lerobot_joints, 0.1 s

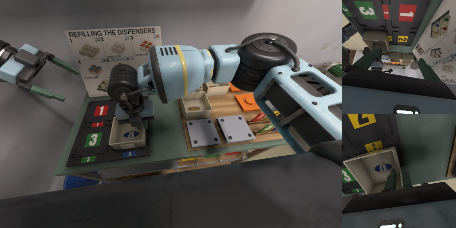R joints 120 2 -97 95 -87 82 93, 414 72 912, 0 1 -100, 0 -100 -1, 16. L joints 111 60 -71 85 122 -86 107, 540 298 1042, 0 -65 -76, 98 -13 11, 110. Torso joints 408. Base. Head -8 55. Camera 184 -10 1303, 57 -8 -82, -14 -99 0
{"right_j1.pos": 120.0, "right_j2.pos": 2.3, "right_j3.pos": -97.1, "right_j4.pos": 95.0, "right_j5.pos": -87.2, "right_j6.pos": 82.4, "right_j7.pos": 92.6, "right_grip.pos": 14, "left_j1.pos": 110.6, "left_j2.pos": 60.0, "left_j3.pos": -71.0, "left_j4.pos": 84.8, "left_j5.pos": 122.1, "left_j6.pos": -85.5, "left_j7.pos": 106.9, "left_grip.pos": 100, "t1.pos": 408.3, "forward.pos": 0.0, "left.pos": 0.0, "turn_left.pos": 0.0, "pan.pos": -7.9, "tilt.pos": 54.9}

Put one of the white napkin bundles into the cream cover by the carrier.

{"right_j1.pos": 120.5, "right_j2.pos": 2.4, "right_j3.pos": -96.5, "right_j4.pos": 95.1, "right_j5.pos": -86.6, "right_j6.pos": 83.0, "right_j7.pos": 92.4, "right_grip.pos": 14, "left_j1.pos": 110.6, "left_j2.pos": 60.0, "left_j3.pos": -71.0, "left_j4.pos": 84.8, "left_j5.pos": 122.1, "left_j6.pos": -85.5, "left_j7.pos": 106.9, "left_grip.pos": 100, "t1.pos": 408.3, "forward.pos": -0.1, "left.pos": -0.3, "turn_left.pos": 0.0, "pan.pos": -7.9, "tilt.pos": 54.9}
